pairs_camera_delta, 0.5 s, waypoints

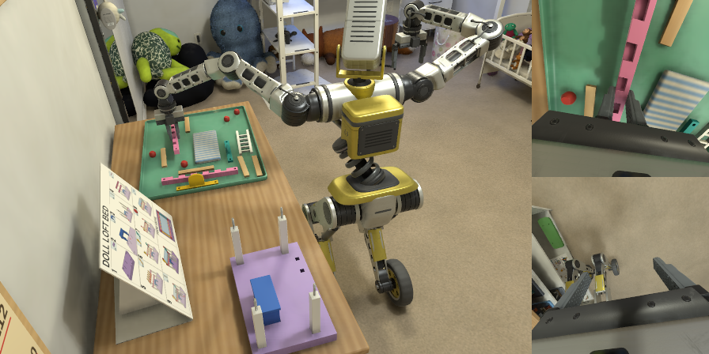R 580 -470 1715, 8 80 60, 97 -20 14, 110. L -374 -168 1715, 8 80 60, 97 -20 14, 19. Base. Camera 913, -8 -80 -60

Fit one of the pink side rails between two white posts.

R: position x=+0 y=+0 z=+0 | L: position x=+47 y=+20 z=-112 rotation rx=-2.9 ry=-28.6 rz=-21.5 grip=-19 | base forward=+0 left=+0 turn_left=+0.0
